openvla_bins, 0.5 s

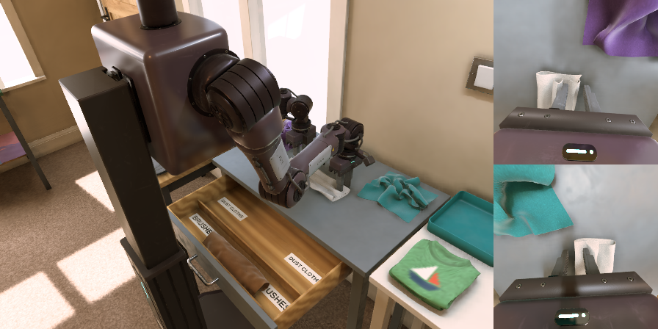R 324 68 1196, 7 82 57, -79 40 -47, 28. L 203 -29 1349, 7 82 57, 79 -40 47, 29. Base. Camera 1613, -10 -80 -59

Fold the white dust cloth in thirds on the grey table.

128 129 129 128 128 128 64 128 130 130 128 128 128 68 128 128 128
